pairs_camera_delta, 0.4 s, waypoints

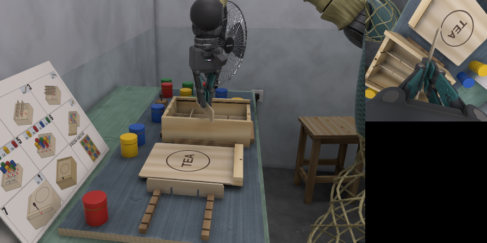R 61 -62 972, 0 93 38, -98 7 -19, 3. Base. Camera 469, -1 -92 -38

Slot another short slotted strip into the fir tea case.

position x=+19 y=-21 z=+88 rotation rx=+0.4 ry=+19.6 rz=+7.8 grip=-3
